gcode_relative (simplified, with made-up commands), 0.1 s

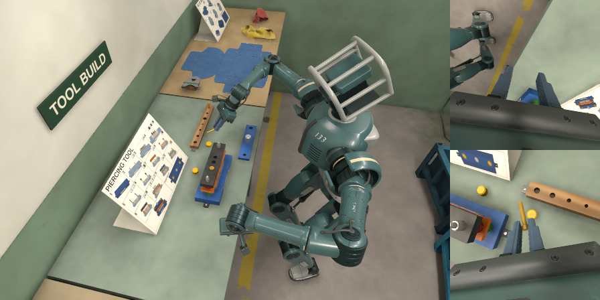R 478 -269 127, 54 12 -83, 21 -98 -1, 12. L 468 296 143, -2 -26 -97, 100 -8 0, 42. Base. Camera 553 790 1122, -7 -67 -74, -99 12 -2

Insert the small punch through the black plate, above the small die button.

T1 G91 G1 X10.2 Y8.4 Z5.1 A-0.2 B5.6 C-4.5 S0.0
